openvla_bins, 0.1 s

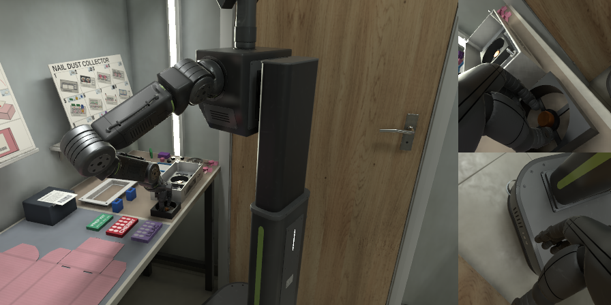R 252 418 1500, 7 56 82, -13 82 -55, 81, tips 13 -10 103, 18 89 104, 3 90 105, -11 90 102, -24 88 86. L -225 192 1203, -2 93 36, -28 34 -90, 14, tips 12 -21 105, 13 -58 105, 6 -37 62, -8 -33 56, -18 -33 50. Base. Camera 1400, 2 -93 -36

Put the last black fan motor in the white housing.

128 128 128 128 128 128 255 128 128 128 128 128 128 128 128 128 128 128 128 128 128 128 128 128 128 128 128 128 45 128 128 128 128 128 128 128 128 128 128 128 128 128 128 128 128 128 128
